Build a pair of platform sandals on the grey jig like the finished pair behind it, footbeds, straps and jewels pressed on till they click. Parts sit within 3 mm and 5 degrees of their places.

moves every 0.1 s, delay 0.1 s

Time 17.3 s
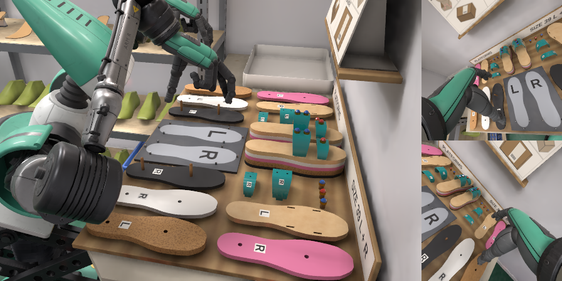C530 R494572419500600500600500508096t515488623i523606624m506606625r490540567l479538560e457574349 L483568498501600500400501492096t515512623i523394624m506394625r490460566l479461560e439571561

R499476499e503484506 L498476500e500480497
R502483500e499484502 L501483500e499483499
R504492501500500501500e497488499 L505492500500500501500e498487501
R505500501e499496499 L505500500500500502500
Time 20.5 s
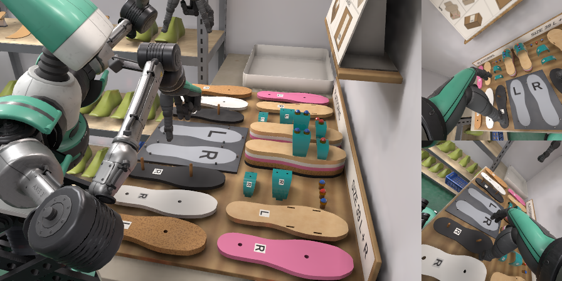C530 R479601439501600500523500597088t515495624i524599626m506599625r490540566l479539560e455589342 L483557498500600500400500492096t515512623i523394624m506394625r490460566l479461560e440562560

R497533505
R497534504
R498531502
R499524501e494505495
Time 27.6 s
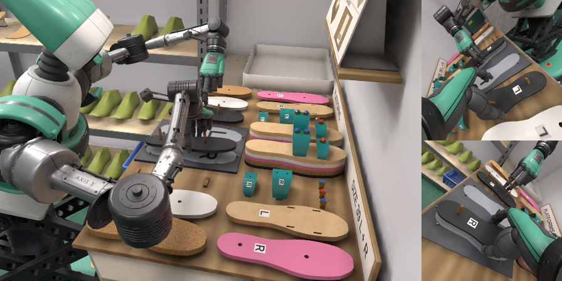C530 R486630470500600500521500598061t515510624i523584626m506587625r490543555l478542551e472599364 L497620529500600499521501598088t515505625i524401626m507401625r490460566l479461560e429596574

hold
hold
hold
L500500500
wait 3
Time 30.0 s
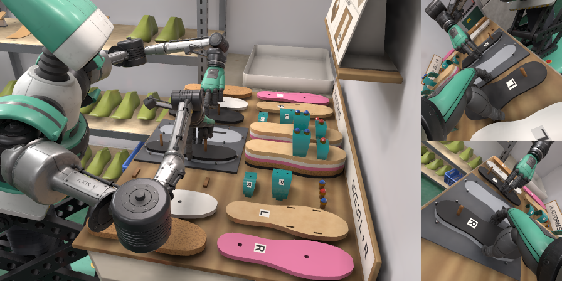C530 R486636470497600499521501598061t515510625i524584626m506587625r490543555l478542551e472602364 L497632530500600499521501598088t515505625i524401626m507402625r490460566l479461560e428599575

L500506500t500489500i500510500m500512500
Lt500489499i500509499m500503500
Lt500498500i500509499m500497500
Lt500499500i500498500m500501500
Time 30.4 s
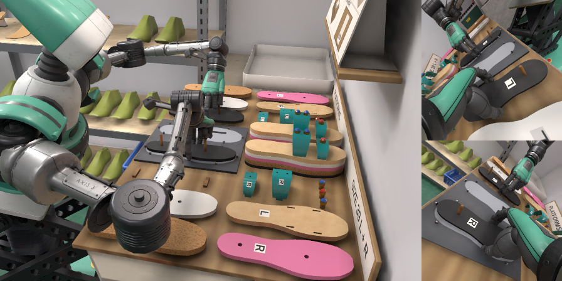C530 R486636470498600500522501598061t516510625i524584626m506586625r490543555l478542551e472602364 L497635530500600499521501598072t515497624i524411625m507407625r490460566l479461560e427600575

L500500500t500495501i499500501m500504500r500500499l500500499
Lt500489501i499502501m500507500r500500497l501500497
Rt499510499 Lt500487500i499505500m500507500
Lr500500497l501499497
Lr500500497l501500497
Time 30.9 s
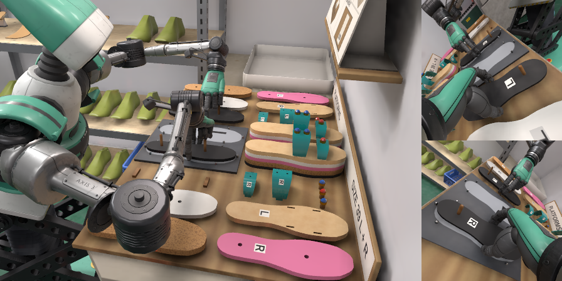C530 R486636470498600500521500598061t516510625i524584626m506586625r490543555l478542551e472602364 L497635530500600499521501598070t515495625i523411626m507408625r490460564l479461557e427600575

Li500504500m499507500l500500498
Lr500500497l500500498
Lt501490500i500506500m500508499l500500498
Lt501489500m500508499r500499497l500499498
hold
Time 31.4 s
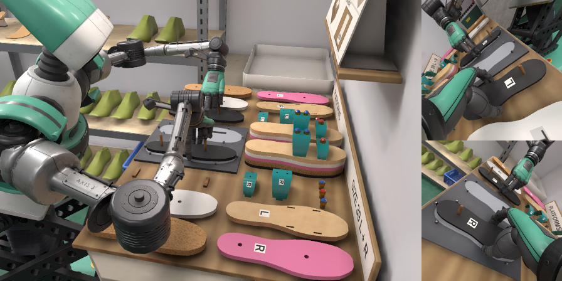C530 R486636470498600500521500598061t515510624i524584626m506586625r490543555l478542551e472602364 L497635530500600499521501598066t515493625i523413626m506410625r491460559l479461553e427600575

hold
R500499499t500505500i500498500m500498500 Lt500489500r499499498l500499499
R500498499t501500500i500500501m500499500 L499499500
R500497500t500499500i500501500m500501500 L499495499
Rt500498500i500501500m500501500 L499489497
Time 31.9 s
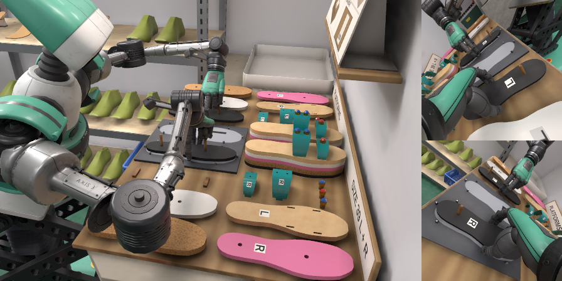C530 R486636470497600500521501598063t515508624i524585626m506587625r490543555l478542551e472602364 L497635530500600499521500598064t515491625i523414626m506411625r490458556l478459552e427600575

Rt500498500i500502500m500502500 L498484490t500490499i500505500m500507500r500498499l500499499
Rt500498500i500503500m500503500 L497482482e506495498
Rt500492500i500508500m500508500r500498504l500498503 L496485476e506494498
R499498500t500489500i500511499m500510500r500499503l500499503 L496489473
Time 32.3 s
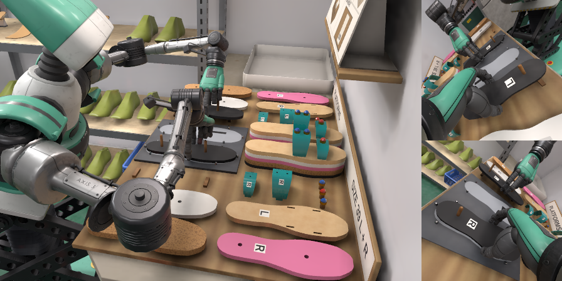C530 R486635470497600499521501598069t515505624i524588626m506590625r490543556l478542551e472602364 L496628525500600500521500598063t515491625i524415626m506412625r490457556l478458551e428598575

R499493500m500506500r500498507l500499503 L495494472
R499487499t500497500i500503500m500501500r500499504l501498504 L495496472
R498477493 L495498472
R496470485r500500502l501499503 L495499471t499489499i500506500m500508499
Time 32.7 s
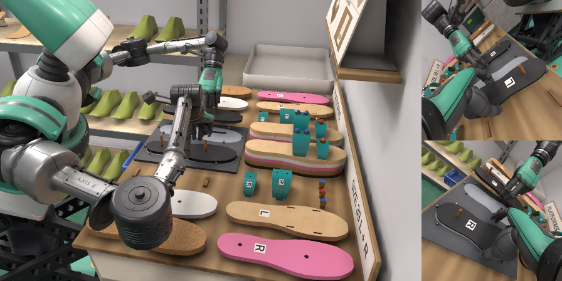C530 R486631470497600499521501598087t515496625i524597626m506598625r490540562l478539556e472601364 L495626513500600500521500598062t515491624i524415626m506412626r490457556l478458551e431598573

R492477470r500500502 L495501471
R488490457r500500502l500500502e475495461 L495503473
R486498449500500500500r500500502l500500502e465497454 L496505481
R485499448500500499500r500500502 L497506489
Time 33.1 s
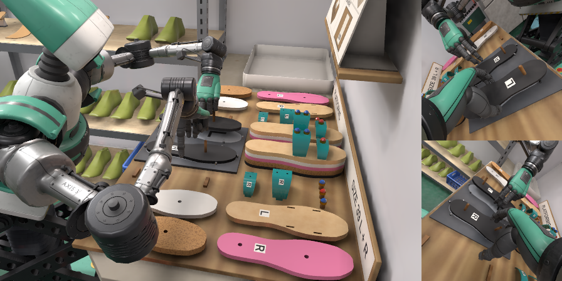C530 R483624456498600500522501598086t515496625i524597626m506597625r490540564l479539558e467597355 L493628501500600500521500598061t514490624i524416626m506413625r490457556l478458551e435599571

R485500448 L499504496499500500500
R485501449 L499502499t501488499
R486500449499499500500
R485500448
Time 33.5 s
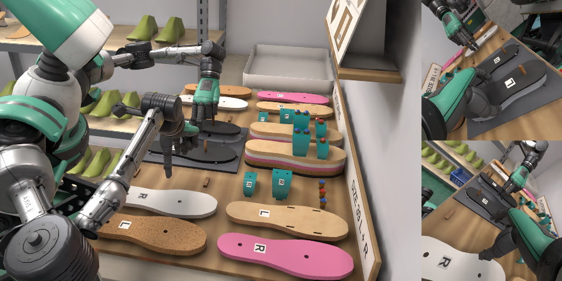C530 R477624434499600500522500598086t515496625i524597626m506597625r490540566l479539559e447596336 L492629500500600499521501598060t515490624i524416626m507413625r490457556l478458551e436600571

R485500448500499500500
R485500448
R486500448
R486500448499499500500e435485497 L500499500
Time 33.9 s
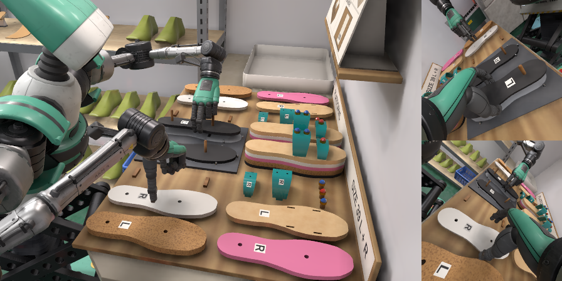C530 R471623412500600500521500598086t515496625i524597626m506597625r490540566l479539559e420590325 L492629500500600499521501598060t515490624i524416626m506413625r490457556l478458551e436600571

R487502452e443491502
R489504459500500500500e455493506
R493508473e471496505
R496510486
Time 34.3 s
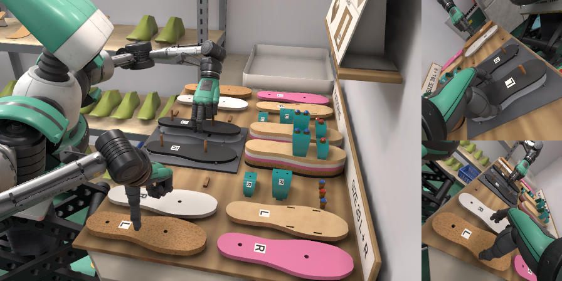C530 R466625394501600501521499598086t515496625i524597626m506597625r490540566l479539559e395585326 L492629500500600499521501598060t515489624i524416626m506413625r490457556l478458551e436600571

R498508495
hold
hold
Lt502490500i499505500
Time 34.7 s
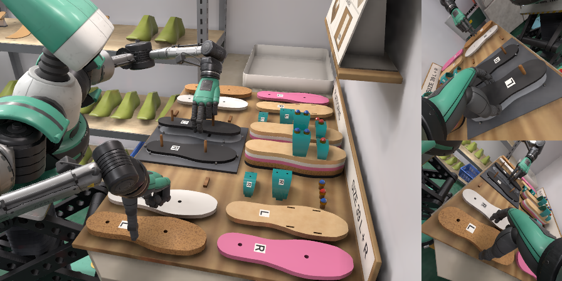C530 R466627392500600500521500598086t515496625i524597626m506597625r490540566l479539559e391585326 L493629500500600499521501598060t515489624i524416626m506413625r490457556l478458551e436600571

hold
hold
R501502500 L500501500
R502504501 L501503500501500500500t499489499
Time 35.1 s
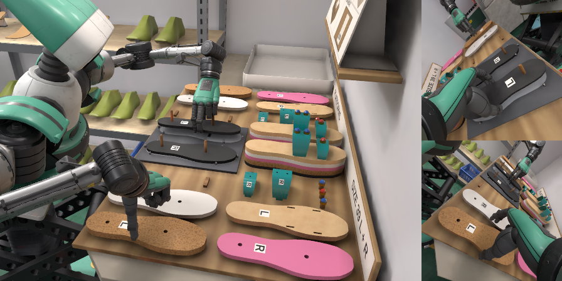C530 R466627392500600500521500598086t515496625i524597626m506597625r490540566l479539559e391585326 L493629500500600499521501598060t516490625i523416626m506414625r490457556l478458551e436600571

R502509501499500500500 L502506500501500499500
R502513500499500501500 L502507499501500499500
R501515500 L500508500e500498500
R500514500 L500508500
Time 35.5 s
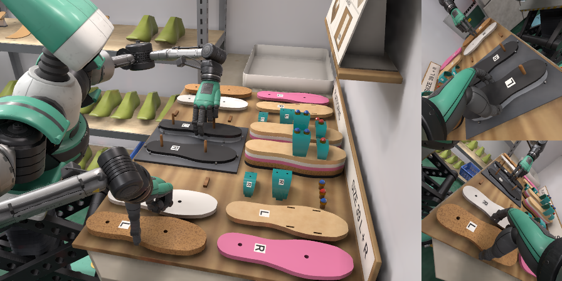C530 R466632392499600499521501598086t515496625i524597626m506597625r490540566l479539559e393584326 L493632499501600500521500598060t515490624i523417626m506414625r490457556l478458551e436601570

R500511500 L500506500
R500507500 L499504500
R500503500 L499502500
L500502500501500500500
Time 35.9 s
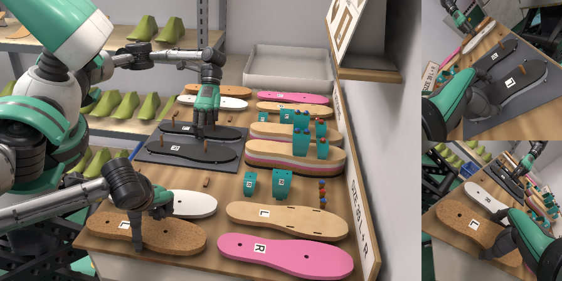C530 R467636392499600499521501598086t515496625i524597626m506597625r490540566l479539559e393584326 L493634499501600500521500598059t515490624i523417626m506414625r490457556l478458551e435600571

hold
hold
Rt500505500i500497500m500495500 L500500501t500494500i500502500m500503500
R500499500t500510500i500491500m500489500 L500497501t500501500i499500500m499500500
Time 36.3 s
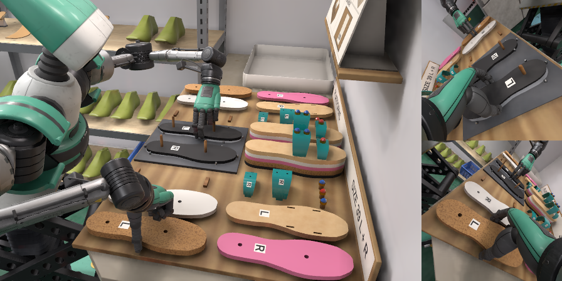C530 R466636392499600499521501598085t515496625i524596626m506597625r490540566l479539559e393584326 L493634499501600500521500598059t515490624i523417626m506414625r490457556l478458551e436601571

Rt500511500i500490500m500488500 L499496500i500499500m500499500
Rt500506500i500491499m500493500 Lt500501500i500498500m500498500
Rt499497500i500491500m500501500 Lt500501500i500498500m500498500
Rt500507501i499501500m500498500 Lt500502500i500497500m500498500
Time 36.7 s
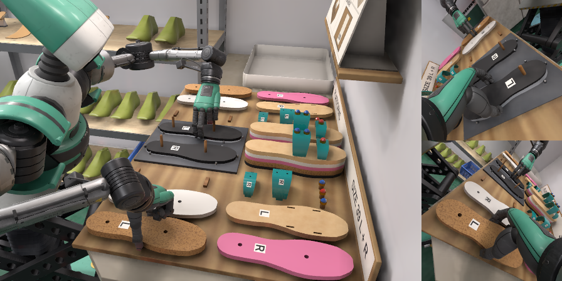C530 R467636392499600499521501598072t515501624i524586626m506590626r490540566l479539559e393584326 L493634499501600501521499598064t515492624i523415626m506412625r490457556l478458551e436600571

Rt501521500i499498500m500493499r500500497l500500498 L500499500t500509500i500492500m500492500r500502504l500502503
Rt502533498i499493500m500487498l501500497 Lt500512500i500489500m500489500
Rt501531497i499488500m500484498r500500497 Lm500493500r500502507l501502506
Ri499486500r500500497l501501497 Lr500500504l501500504
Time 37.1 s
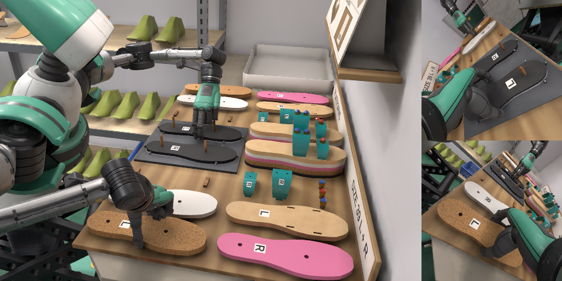C530 R467636392499600499521501598069t516505625i524588626m506591626r490540563l479539557e393584326 L493633499501600501521499598084t515502625i523405626m506403626r490459559l478460553e436600571

Rm500483497r500500497 Li501498500r500500504l501500502
Rr500500497l500500498 Ll500500502
R499498500r500500497l500500498 L500499500r500500502
R499493500 L500494501r500500502l500500502
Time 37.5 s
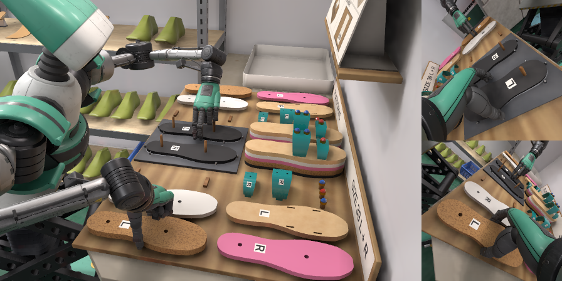C530 R466636392499600499521501598069t516505625i524587626m506590625r490540560l479540554e393584326 L493633499501600501521499598088t515505624i524401626m506402626r490459564l478460557e436600571

R500486500r500501497l500501498 L500487503t500499500i500501500m500501500r500501502l501501502
R501473503 L502480512t500496501i499500500r500501501
R501463509 L504476524t500489502i499504501m500505500r500500498l501500499
R504460521r499501499l500501499 L506479537t500499500i500499500m500501500r500501500l500499500
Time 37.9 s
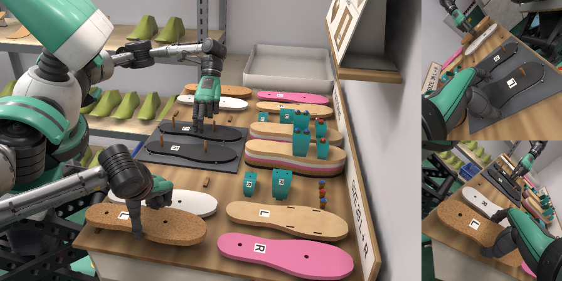C530 R467628393499600499521501598069t516505625i524587626m507590625r490541557l479541552e393584326 L494627503501600501521499598085t515503625i524402626m506403626r490460566l479461560e436599571

R508464533500500500500 L508486546t500495500i500502500m500503500r500500499l500500499
R511474543 L509493551t500506499i500498499m500498500r500500501l500500501
R512486549r500502499 L509498552500500501500i500500499e490495505
R512495552 L509499551t500505499
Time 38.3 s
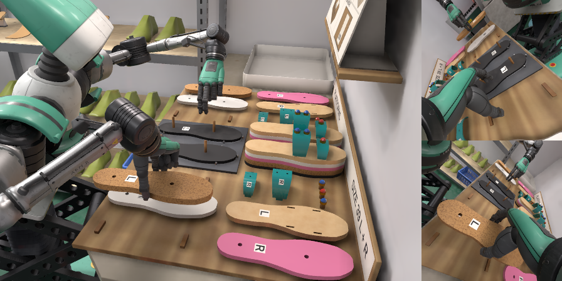C530 R470615407499600499520501598069t516505625i524587626m507590625r490542556l478541551e410587324 L497622522501600500521500598082t515500625i523403626m506404626r490460565l479461559e432597573

R512499553501500499500 L508499551
R512501553e564511524 L508500551
R512501553e560507529 L508500552500500500500
R512502553e555504533 L509499552
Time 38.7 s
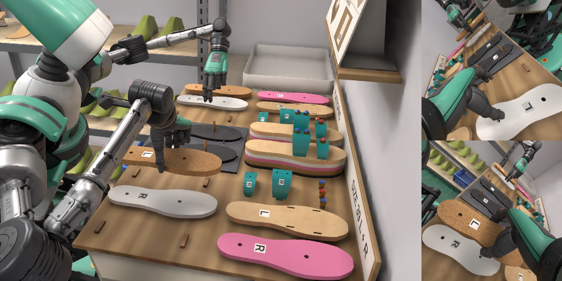C530 R475614430499600499520501598069t516505625i524587626m507590625r490543556l478541551e439594331 L500622544500600499521500598085t515504624i523403625m506403626r490460566l479461560e430596574

R513502552 L509500551
R513501550 L508500548
R511502549 L508501546501500501500e516485490
R511502549501500499500 L507503541e518477489
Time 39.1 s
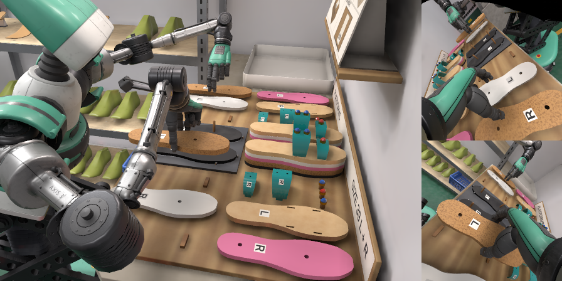C530 R480615451499600499520501598069t516505625i524587626m507590625r490543556l478541551e461595348 L504622565500600498521502598086t515504624i523403625m506403626r490460566l479461560e434595572

R512502550 L506504536501500500500e519475487
R513502552 L504506526e516482488
R513503552 L503506516e511492491
R513503552 L502505507e506498495
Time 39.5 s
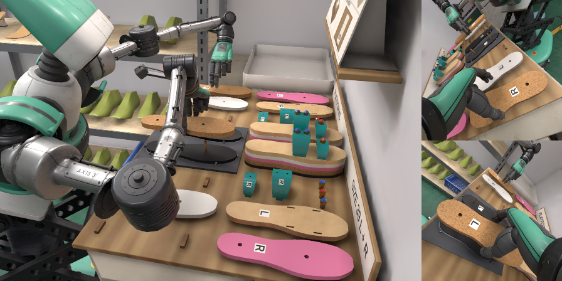C530 R485616473499600499520501598069t516505625i524587626m507590625r490543556l478541551e474594367 L506624579500600498520502598086t515504624i523403625m506403626r490460566l479461560e441586567

R513503551
R512505545
R510507538
R508509526e502499522
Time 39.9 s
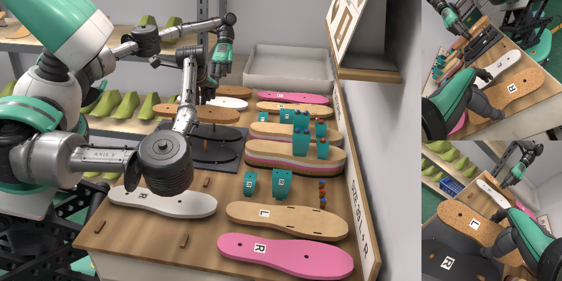C530 R489617494499600499520501598069t516505625i524587626m507590625r490543556l478541551e480592387 L506625580500600499520501598086t515504624i523403625m506403626r490460566l479461560e443586566

R505510514
R503507505
hold
R501500500
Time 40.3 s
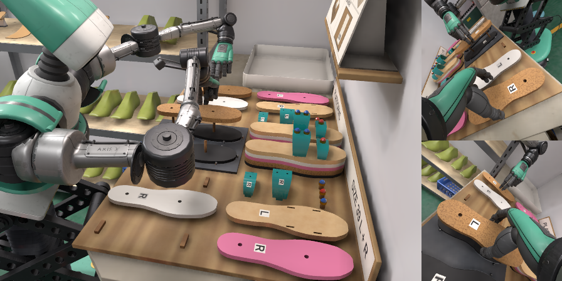C530 R491620500500600500520500598069t516505625i524587626m507590625r490543556l478541551e481592394 L506625580500600499520501598086t515504624i523403625m506403626r490460566l479461560e443585566

hold
hold
R501502500501499500500 L500502500
R501504500 L500505500501500499500
R502508500500499501500 L501509499
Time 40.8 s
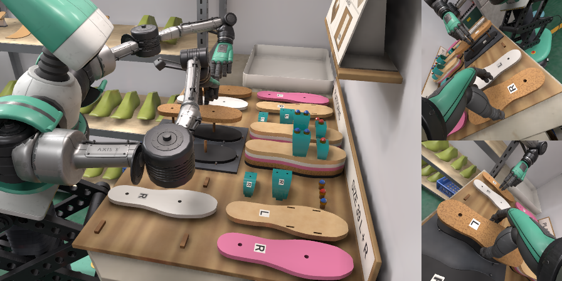C530 R491621500500600500519500598069t516505625i524587626m507590625r490543556l478541551e481593394 L506626580500600499520501598086t515504624i523403625m506403626r490460566l479461560e443586566

R502510500500499501500 L501513499501500499500
R501511500500499501500 L501515499
R501510499 L500515500t500497500i500503500m500502500
R500510500 L500511500t500492500i500509500m500508500
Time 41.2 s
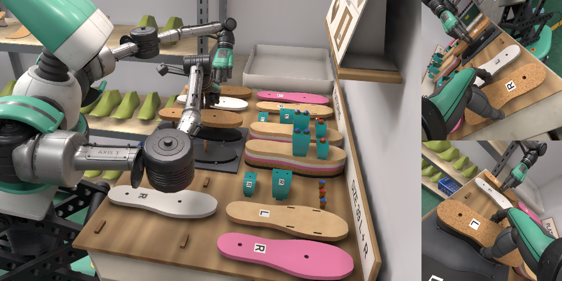C530 R492625500499600500518500598069t516505625i524587626m507590625r490543556l478541551e481595394 L507631579501600501520499598086t515504624i523403625m506403626r490460566l479461560e442588567

R500513500i500487499m499484498 L500507500t500488500i500512500m500512500
R500512500 Lt500489500i500512500m500512500
R500510500 Lt500501500i500512500m500498500
R500510500 Lt500489500i500503500m500504499r500500499l500500499
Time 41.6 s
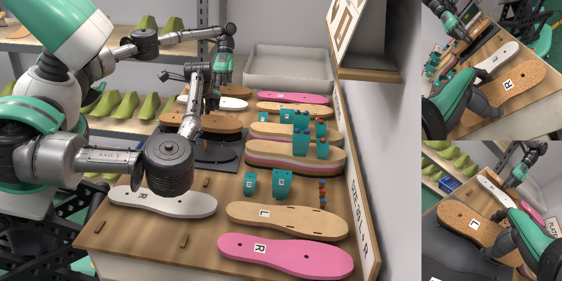C530 R492629500499600500518500598069t516505625i524587626m506590625r490543556l478541551e480597394 L507634579501600500521499598070t516497624i524413625m506410626r490460566l479461560e442589567

R500510500 Lt501475499i499506500m500509499r500500497l500500497
R500508500 Lt502465497i499510500m500514498l501500497
R500506500 Lt502468497i499513499r500500497
Lt502468496i499515499m500516498r500500497l501499498
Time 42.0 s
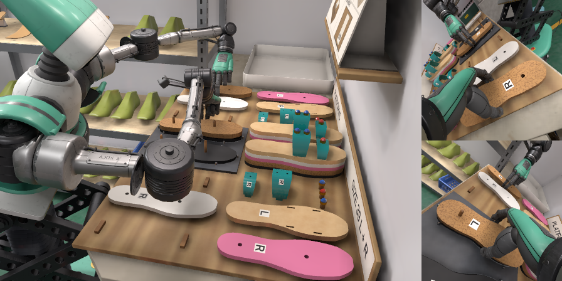C530 R492633500499600500518500598069t516505625i524587625m506590625r490543556l478541551e480600393 L507634580501600501520499598068t515495624i524414625m506410625r490460563l479461557e442589567

Lt501469496l500500498
Lr500500497l500500498
Ll500500498
Lr500499497l500499498
hold
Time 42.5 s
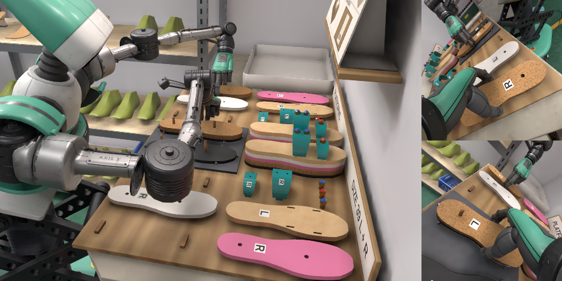C530 R492634500499600500518500598069t516505625i524587625m506590625r490543556l478541551e480600393 L507634579501600501520499598068t515495625i524414625m507410625r490460559l479460554e442589567

Rt500522498i499491500m499488499 L500499500t502469496l500499498
R500499500t500507500i500497500m500496500 L500494500r499499498
R500497500t500499500i500501500m500501500 L499487499
Ri500501500m500501500 L498477493
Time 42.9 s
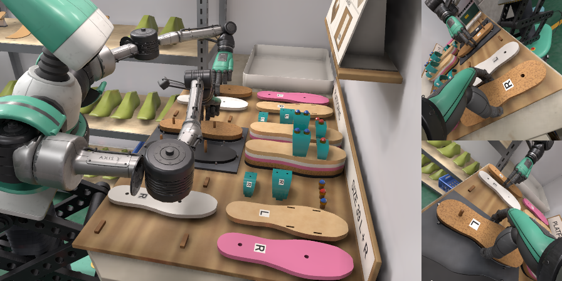C530 R492634500499600500518500598071t516503625i524587625m506591625r490543556l478541551e480600393 L507633580501600501520499598068t516495625i524414625m507410625r490458557l478459552e442589567

R499497499t500499500i500502500m500502500 L497470486r500498499l500499499
R499492499t500499500i500502500m500502500 L496472476
R500484498t500495500i500507500m500505500r500499501l500499501e501490499 L494478469
R502472493i500508500r500499502l500499504e501485496 L493485465e482496510
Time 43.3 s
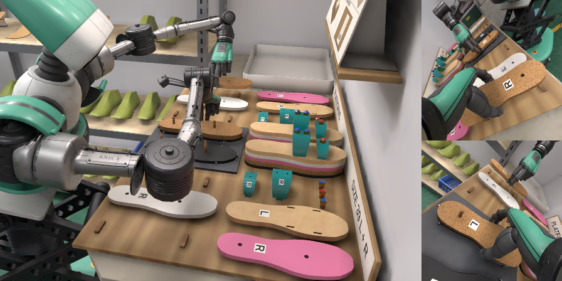C530 R492632500499600500518500598075t516501625i524590626m506593625r490543556l478541551e480599393 L506622572501600501521499598068t516495625i524414625m507410625r490457556l478458551e438586569

R505464485r500498506l500499503e500484490 L492490463e484497509
R509466471t499499500i499502500r500499504l501499506e498487479 L492494461e486499507
R514475458r500497504 L492497461
R517487450r500498504l501499504 L492498461499500500500
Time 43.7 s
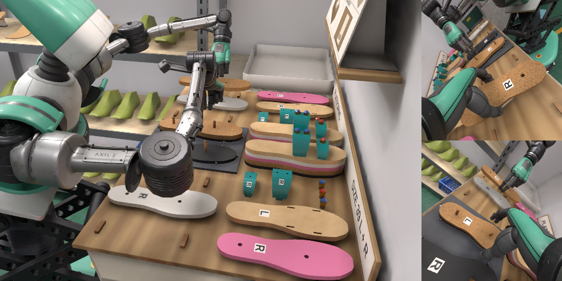C530 R495618491499600501518500598085t515497625i524597626m506597625r490541561l478540557e480593388 L502618557501600501521498598068t516495625i524414625m507410625r490457556l478458551e431585573

R518497447 L492498461
R518502447500501500500 L492498462
R518503447r500501501e484504460 L492498462
R517504447499501500500r500501501 L492498462499501500500
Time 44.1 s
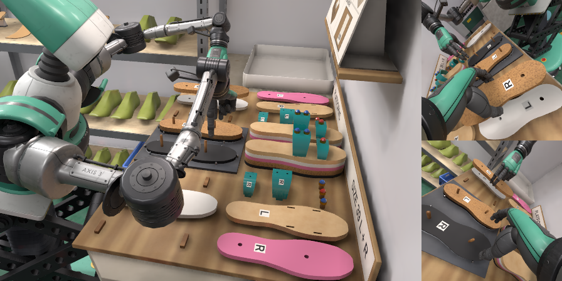C530 R503617469499600501519499598085t515497625i524597626m506597625r490539565l479539559e476596371 L499618540501600501521499598068t516495625i524414625m507410625r490457556l478458551e428585575

R518503447r500501501 L492497461e501495499
R518504447 L492498461499500501500
R518504447r500500501 L492497462
R518505447 L492498462499500500500
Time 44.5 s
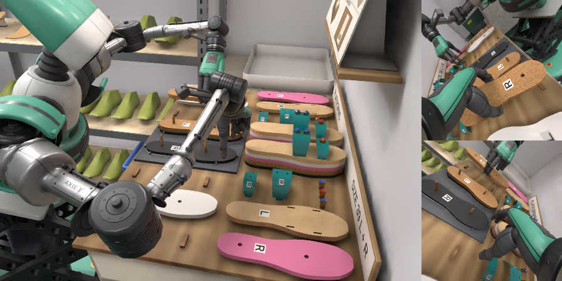C530 R511619447500600501520499598085t515497625i524597626m506597625r490540566l479539559e468597356 L496617524500600501521499598068t516495625i524414625m507410625r490457556l478458551e428584574

R518503447499501500500 L492498462
R518503447 L492498462
R518503447e483498482 L492497462
R517504447 L492498462e510494494
